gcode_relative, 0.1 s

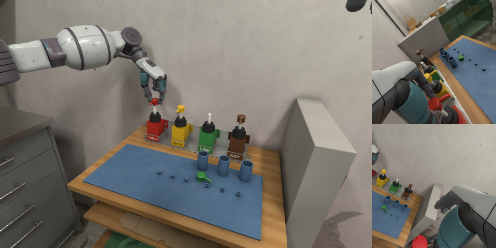R 521 -331 508, 0 0 -100, 100 0 0, 119, tips 21 -14 152, 30 130 154, 6 130 155. L 909 202 190, 0 -3 -100, -7 100 -3, 11, tips 22 -37 153, 23 -81 154, 9 -56 79. Camera 255 -270 472, 80 40 -44, 46 -89 2

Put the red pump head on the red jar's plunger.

T1 G91 G1 X0.1 Y0.1 Z0.0
T2 G91 G1 X0.1 Y0.2 Z0.0 A0.0 B0.0 C0.0 S0.0
